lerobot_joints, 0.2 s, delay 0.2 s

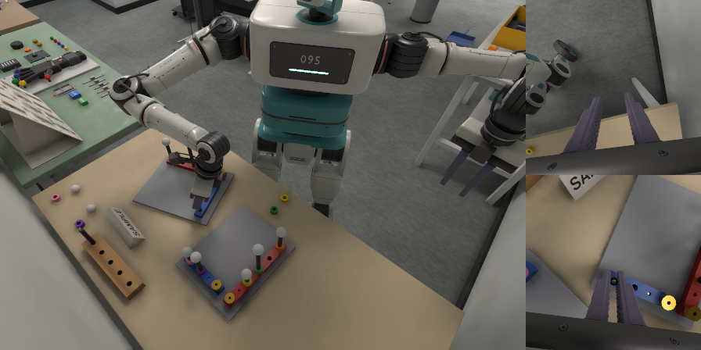R joints 67 49 -82 118 -117 104 151, 390 -270 66, 4 -31 -95, -99 -11 0, 10. L joints 94 92 -78 126 -80 103 -2, 309 400 227, 0 0 -100, 60 80 0, 37. Torso joints 346. Base. Camera 837 20 804, -62 -13 -77, -20 98 0
{"right_j1.pos": 66.9, "right_j2.pos": 48.8, "right_j3.pos": -82.3, "right_j4.pos": 117.8, "right_j5.pos": -116.8, "right_j6.pos": 104.4, "right_j7.pos": 151.1, "right_grip.pos": 8, "left_j1.pos": 94.1, "left_j2.pos": 91.7, "left_j3.pos": -78.1, "left_j4.pos": 125.7, "left_j5.pos": -80.5, "left_j6.pos": 103.0, "left_j7.pos": -1.9, "left_grip.pos": 29, "t1.pos": 345.9, "forward.pos": 0.0, "left.pos": 0.0, "turn_left.pos": 0.0}

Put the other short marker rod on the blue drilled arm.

{"right_j1.pos": 65.3, "right_j2.pos": 48.6, "right_j3.pos": -83.2, "right_j4.pos": 117.0, "right_j5.pos": -118.8, "right_j6.pos": 102.6, "right_j7.pos": 151.0, "right_grip.pos": 0, "left_j1.pos": 94.1, "left_j2.pos": 91.7, "left_j3.pos": -78.1, "left_j4.pos": 125.7, "left_j5.pos": -80.5, "left_j6.pos": 103.0, "left_j7.pos": -1.9, "left_grip.pos": 29, "t1.pos": 345.8, "forward.pos": 0.0, "left.pos": 0.0, "turn_left.pos": 0.0}
